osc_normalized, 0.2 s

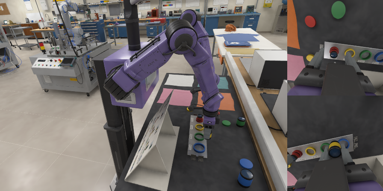R 432 -86 893, 0 0 -100, -1 -100 0, 38. L 427 120 890, 0 0 -100, -1 -100 0, 70. Base. Camera 369 -780 1502, -31 81 -50, 95 31 -7

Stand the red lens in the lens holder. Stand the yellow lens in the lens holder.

[-0.016, 0.073, -0.013, 0.000, 0.000, 0.000, 0.30, 0.234, 0.018, 0.016, 0.000, 0.000, 0.000, -0.48, 0.000, 0.000, 0.000]
